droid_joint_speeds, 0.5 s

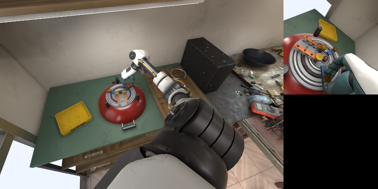R joints 22 45 77 74 -84 -59, 469 -450 136, -1 -1 -100, 62 79 -1, 24, tips 16 27 124, 25 67 126, 6 66 125, -10 42 57, -22 41 51. Torso joints 455. Base. Head -51 51. Camera 39 -65 732, 40 -49 -78, -78 -63 0

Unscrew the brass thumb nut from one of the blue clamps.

[-0.52, -0.04, 0.67, -1.10, 0.55, 2.07, 0.70, -0.002, 0.000, 0.000, -0.002, 0.000, 0.000, 0.000, 0.000, 0.000, 0.000, -0.002, 0.012, 0.000, -0.003, 0.011, 0.000, 0.000, 0.000, 0.000, 0.00, 0.00]
